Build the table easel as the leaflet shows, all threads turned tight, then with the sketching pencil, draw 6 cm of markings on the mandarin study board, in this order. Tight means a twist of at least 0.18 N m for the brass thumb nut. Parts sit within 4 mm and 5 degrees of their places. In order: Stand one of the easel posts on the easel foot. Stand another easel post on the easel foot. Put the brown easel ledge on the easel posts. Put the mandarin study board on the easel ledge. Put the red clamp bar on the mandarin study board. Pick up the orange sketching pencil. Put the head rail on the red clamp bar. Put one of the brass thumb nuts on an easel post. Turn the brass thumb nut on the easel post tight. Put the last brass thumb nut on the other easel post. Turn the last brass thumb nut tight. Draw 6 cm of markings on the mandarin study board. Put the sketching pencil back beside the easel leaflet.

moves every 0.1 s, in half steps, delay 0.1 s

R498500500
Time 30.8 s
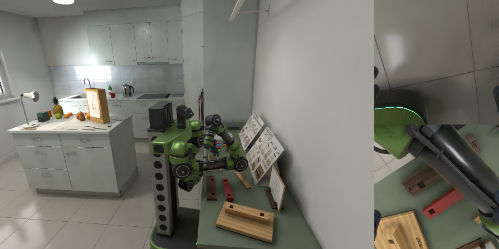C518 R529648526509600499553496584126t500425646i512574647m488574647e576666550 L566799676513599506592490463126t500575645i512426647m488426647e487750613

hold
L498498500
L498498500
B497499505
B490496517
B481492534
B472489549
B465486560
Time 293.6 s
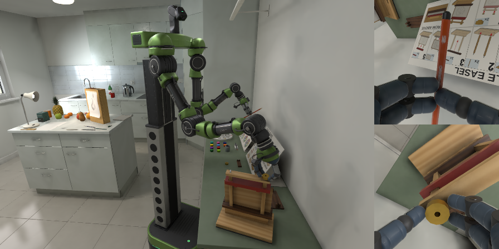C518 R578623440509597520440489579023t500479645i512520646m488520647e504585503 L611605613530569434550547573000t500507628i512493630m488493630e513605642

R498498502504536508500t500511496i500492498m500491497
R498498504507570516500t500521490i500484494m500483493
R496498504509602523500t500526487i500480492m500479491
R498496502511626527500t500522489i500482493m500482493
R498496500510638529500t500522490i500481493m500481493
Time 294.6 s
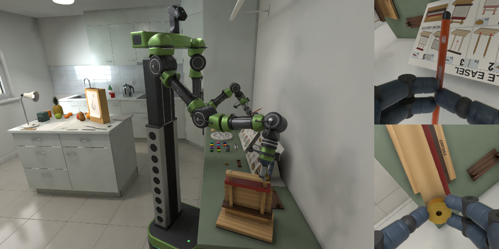C518 R578623440510597521567478571016t500484644i512517646m488516646e519570497 L611605613530569434550547573000t500507628i512493630m488493630e513605642

R494494502505552514500
R494494504502520506500t500519492i500484494m500484494
hold
Ri500485494
Rt500518492m500485494
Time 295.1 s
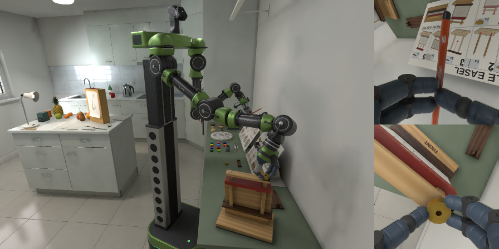C518 R578623440509597521592484536016t500483644i512517646m488516646e524560492 L611605613530569434550547573000t500507628i512493630m488493630e512605642

R498496502
R498496502500496500500t500511496i500491497m500491497
R498496502500490498500t500502500i500498500m500498500
R498494502498482496500t500499500i500501500m500501500
R496492500496472494500t500498500i500503500m500503500
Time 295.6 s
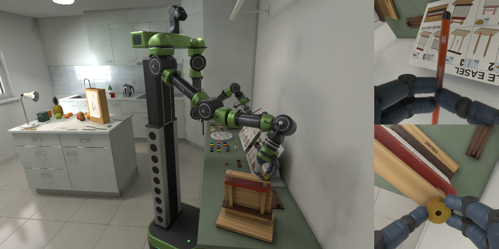C518 R578622440509597521591484538018t500482645i512517646m488517646e524561492 L611605613530569434550547573000t500507628i512493630m488493630e512605642

R498492500495452490500t500497499i500504499m500504499
R498492500493420482500
R498496502491388477500t500498500m500503500
R498498502487370473500i500501500m500502500
R498500502486362471500
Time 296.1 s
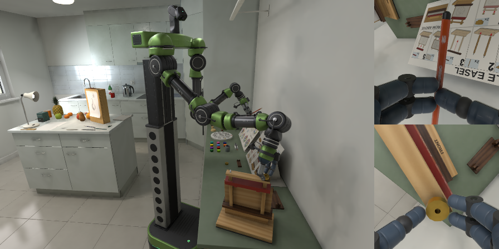C518 R578621440509597522559477578026t500478644i512521645m488521646e517573499 L611605613530569434550547573000t500507628i512493630m488493630e512605642

R496500502486360469500t500498501i500502501m500502501
R496500502486360469500
R498500500486360469500
R498502500486376471500t500499500
R500500500489418479500t500499500
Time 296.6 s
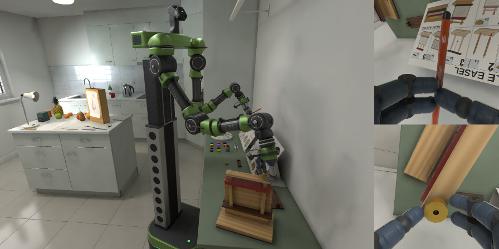C518 R578622440508597521471482594029t500476645i512523646m488524647e508583503 L611605613530569434550547573000t500507628i512493630m488493630e513605642

R498500500
Rt500499500
hold
hold
hold
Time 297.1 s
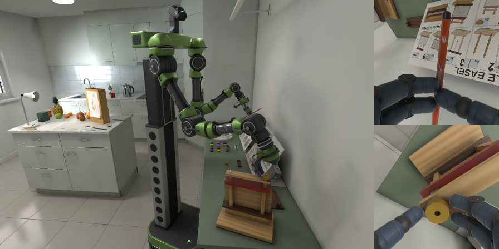C518 R578622440509598520438490578031t500475645i512523646m488524647e504585503 L611605613530569434550547573000t500507628i512493630m488493630e513605642

hold
hold
hold
R500500502t500505500i500496500m500494500
R500500502502504502500
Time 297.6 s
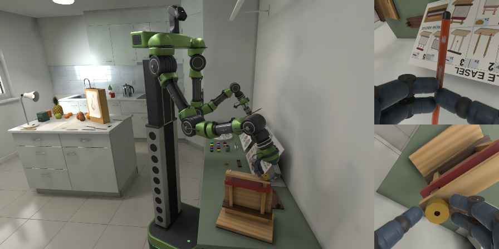C518 R578622440509598520438490578031t500475645i512523646m488524647e504585503 L611605613530569434550547573000t500507628i512493630m488493630e513605642

R500500502502508502500t500505500i500496500
R500500502502514502500t500504500i500496500m500496500
R498500504502522504500t500505498i500497499m500495498
R498500504504536508500t500516493i500489496m500486495
R496500504507570516500t500525487i500482492m500478490
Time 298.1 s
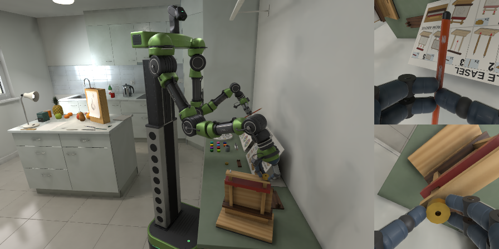C518 R578622440509597520444488582021t500480646i512518646m488519647e504585503 L611605613530569434550547573000t500507628i512493630m488493630e513605642

R498498504509602523500t500523488i500483493m500479491
R498496502511626527500t500523489i500483493m500478490
R498496500510638529500t500524489i500482493m500477490
R498494500510642531500t500524488m500476489
R498494500510642533500
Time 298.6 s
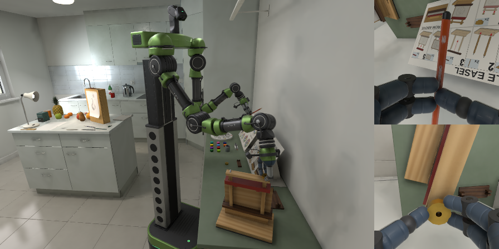C518 R578623440509597522521476595016t500483643i512516645m488518646e514577501 L611605613530569434550547573000t500507628i512493630m488493630e513605642

R498494500510642533500
R496494502510634531500
R494492502507596524500
R494492502505552514500
R494492502502520506500
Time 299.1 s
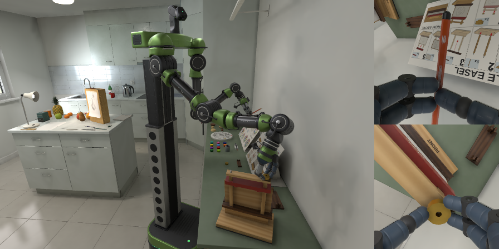C518 R578623440509597521590483540016t500483643i512516645m488518646e524561492 L612605613530569434550547573000t500507628i512493630m488493630e512605642

hold
hold
hold
Rt500523489m500476490
R498498502500496500500t500515494i500489496m500485494
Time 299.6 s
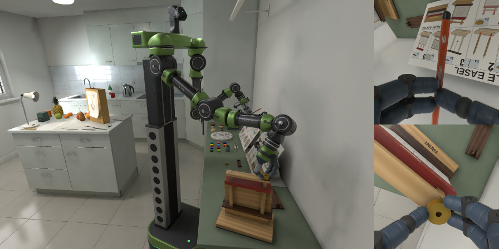C518 R578622440509597521592484536016t500483643i512516645m488518646e524560492 L611605613530569434550547573000t500507628i512493630m488493630e512605642

R498498502500490498500t500503499i500498499m500497499
R498496502498482496500t500499500i500501500m500501500
R496494502496472494500t500498500i500503500m500502500
R498494502495452490500t500497500i500503500m500503500
R498494500493420484500
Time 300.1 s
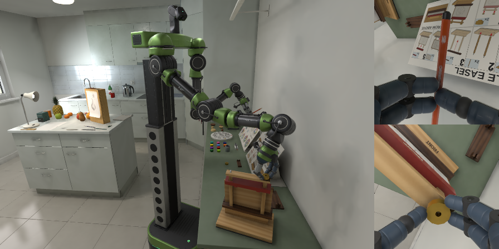C518 R578622440509597521588483543021t500481644i512518645m488520647e523562493 L611605613530569434550547573000t500507628i512493630m488493630e512605642

R498496502489388477500m500502500
R498498502487370473500
R498498502486362471500i500502500m500502500
R496498502486360469500t500499500
R498500502486360469500
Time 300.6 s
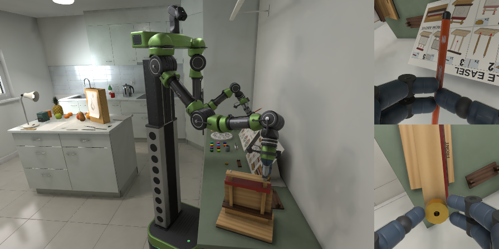C518 R578622440508597522532477592026t500478644i512520645m488522647e515576500 L611605613530569434550547573000t500507628i512493630m488493630e513605642

R498502500486360469500
R498502500486376471500
R500500500489418479500
hold
R498498502498486496500
